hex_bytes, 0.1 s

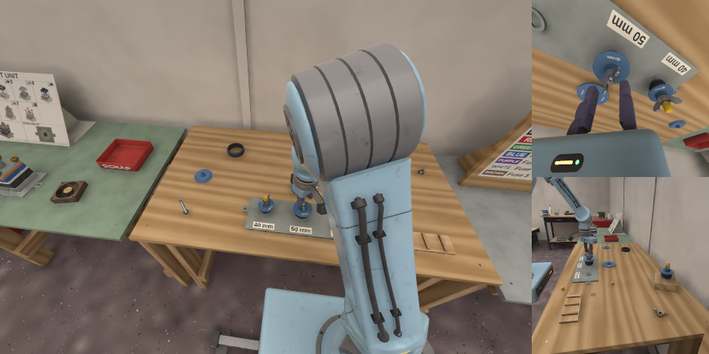R 107 553 383, 0 100 -1, -81 -1 -58, 32. Base. Camera 652, 0 76 66, 100 0 0

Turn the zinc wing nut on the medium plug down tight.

8237FA8087F680D55B8E2800800800
